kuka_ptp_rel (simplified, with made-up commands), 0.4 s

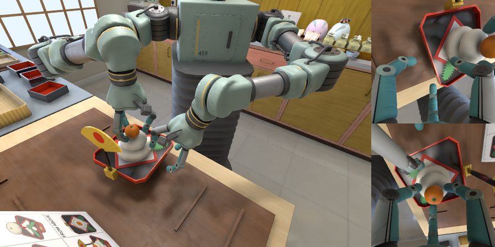R joints 72 55 -58 122 144 -141 -159, 414 -284 166, 1 0 -100, 13 -99 0, 53, tips 0 -34 146, 30 17 147, -30 17 146. L joints 88 0 -95 80 -96 70 -52, 457 -186 112, -14 -45 -88, -27 -84 47, 78, tips 0 47 147, 41 -23 147, -41 -24 147. Torso joints 344. Base. Camera 816 -183 515, -77 10 -63, 8 100 5

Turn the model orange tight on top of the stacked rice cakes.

R: PTP_REL {A1 -0.22, A2 -0.15, A3 0.24, A4 -0.90, A5 0.20, A6 -0.03, A7 -0.71}
R: GRIP(39.9)
R: SET_thumb({thumb_x 0.0, thumb_y 6.4, thumb_z 0.5})
R: SET_index({index_x -6.4, index_y -3.9, index_z 0.0})
R: SET_middle({middle_x 6.5, middle_y -3.4, middle_z 0.1})
L: PTP_REL {A1 -0.48, A2 -0.75, A3 -0.23, A4 -0.54, A5 -0.33, A6 -0.42, A7 0.35}
L: GRIP(78.6)
